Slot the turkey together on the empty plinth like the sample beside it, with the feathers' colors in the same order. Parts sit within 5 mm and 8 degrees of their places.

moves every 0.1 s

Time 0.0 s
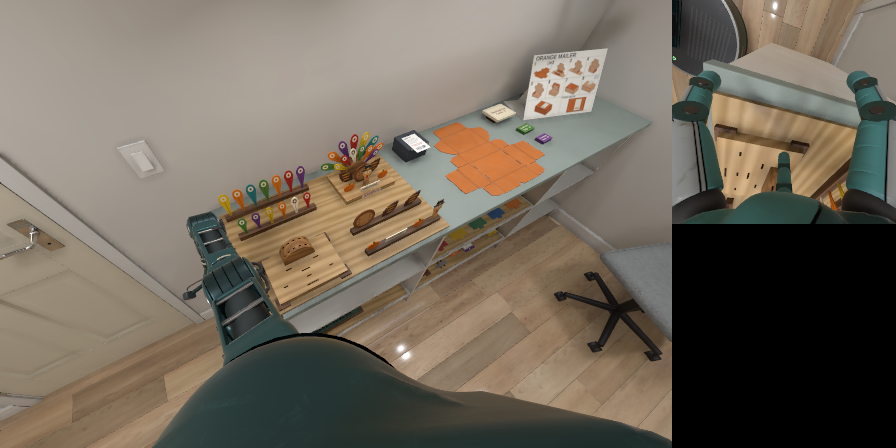C553 R423695330500600500470500595148t500416653i573542653m427542653e456614298 E484554

hold
R497499504502500502500t500506500i495497500m505497500
R492497510505500505500t500512500i490494500m510494500
R489497514507497509500t500511500i490494500m510494500
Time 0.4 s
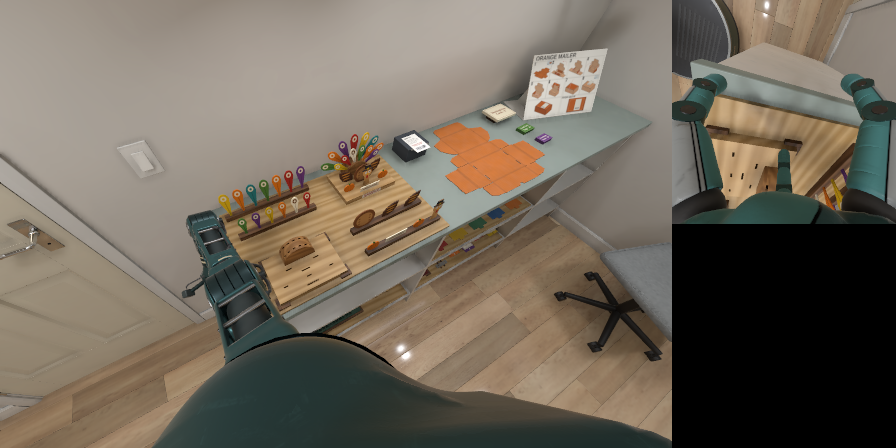C553 R421694332496600503470496595139t500422653i567539653m433539653e457616297 E484554

R489498516509491513500t500509500i491495500m509495500
R490497516511484517500t500506500i491495500m509495500
R493497513512478520500t500505500i491495500m509495500
R498496507513473520500t500505500i491495500m509495500
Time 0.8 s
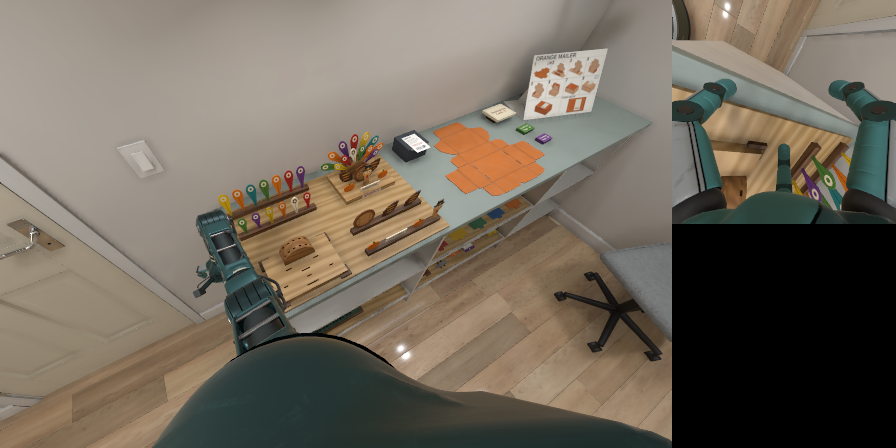C553 R416693340465593515450469581112t500433653i555532653m445532653e463624293 E484554

R503494500514470518500t500507500i491495500m509495500
R507492494514467516500t500508500i491495500m509495500
R512491488515466514500t500508500i490494500m510494500
R517491482515465511500t500508500i490494500m510494500
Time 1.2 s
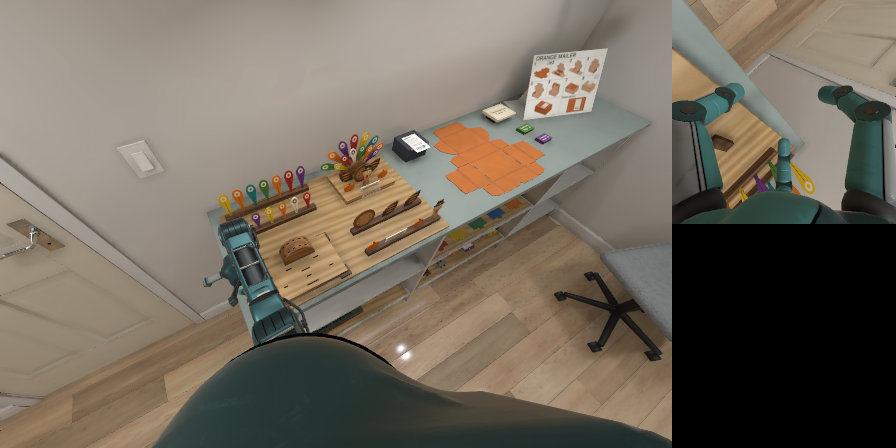C553 R419689336439579508430441540089t500442653i544525653m456525653e475636283 E484554

R522491477515465508500t500508500i490494500m510494500
R527490474516464505500t500508500i490494500m510494500
R531491470516463503500t500508500i489494500m511494500
R535491467515463500500t500511500i489494500m511494500
